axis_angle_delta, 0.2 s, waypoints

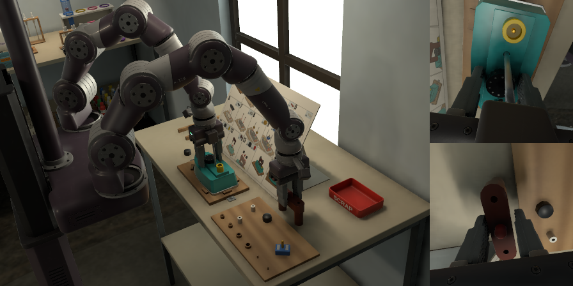R 466 -318 883, 0 0 -100, -100 0 0, 36. L 368 -37 897, 0 0 -100, -100 0 0, 49. Base. Camera -113 -1151 1664, 36 79 -51, 88 -46 -10

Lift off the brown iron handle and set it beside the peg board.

right position: 0.0 0.0 0.0; gripper: 4.4
left position: -0.1 0.0 0.0; rotation: 0.69 0.73 -0.01 0.1; gripper: 0.9
base: 0.0 0.0 0.0
